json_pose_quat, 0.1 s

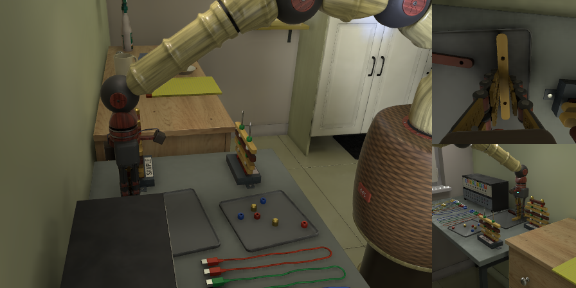R 820 -12 818, 0 0 -100, 19 -98 0, 15. Base. Camera 735 781 1384, -14 -88 -46, -99 14 3
{"arm": {"position": [0.820, -0.012, 0.818], "rotation": [0.001, 0.995, 0.096, -0.003], "gripper": 0.015}, "base": [0.000, 0.000, 0.000]}

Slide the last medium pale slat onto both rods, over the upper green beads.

{"arm": {"position": [0.812, -0.016, 0.853], "rotation": [0.001, 0.994, 0.113, -0.003], "gripper": 0.000}}
